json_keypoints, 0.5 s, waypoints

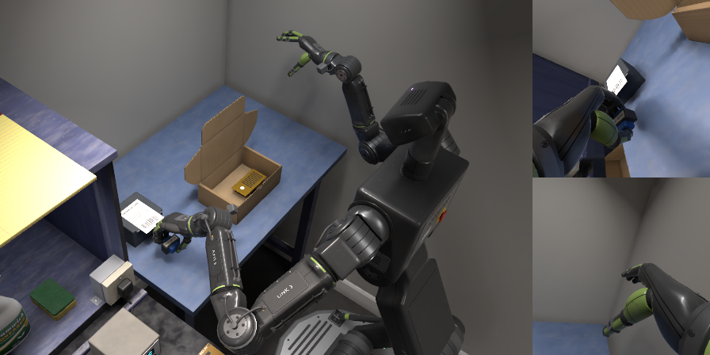R 613 -280 344, 75 18 -63, 66 -27 70, 96, tips 15 -12 123, 21 106 124, 4 106 125, -13 107 122, -28 104 102. L 498 355 74, 16 27 -95, -99 4 -15, 39, tips 16 -20 124, 21 -74 125, 4 -74 125, -12 -68 122, -28 -69 109. Base. Camera -202 971 1294, 39 -58 -71, -78 -62 9
{"right": {"points": [522.9, -301.9, 419.7, 575.1, -264.0, 303.1, 651.4, -295.8, 384.6], "thumb": [15.0, -12.1, 123.1], "index": [21.1, 105.7, 124.2], "middle": [4.0, 106.4, 125.3], "ring": [-12.5, 106.7, 121.6], "little": [-28.1, 104.4, 102.2]}, "left": {"points": [478.8, 323.5, 188.6, 468.6, 356.6, 70.0, 526.6, 354.2, 78.9], "thumb": [15.6, -20.2, 124.2], "index": [20.7, -73.6, 125.3], "middle": [3.6, -74.4, 125.2], "ring": [-12.4, -68.1, 122.1], "little": [-28.0, -69.1, 109.4]}, "base": [0.0, 0.0, 0.000]}

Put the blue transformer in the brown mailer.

{"right": {"points": [522.7, -303.1, 419.6, 575.0, -265.0, 303.1, 651.1, -296.9, 384.5], "thumb": [14.9, -12.0, 123.1], "index": [21.1, 105.6, 124.2], "ring": [-12.6, 106.7, 121.6]}, "left": {"points": [484.7, 143.7, 242.1, 494.3, 178.7, 125.6, 536.3, 168.4, 134.3], "thumb": [15.7, -45.2, 117.2], "index": [20.3, -57.8, 121.4], "middle": [3.9, -64.8, 122.4], "ring": [-12.3, -67.7, 122.1], "little": [-27.9, -68.9, 109.4]}}
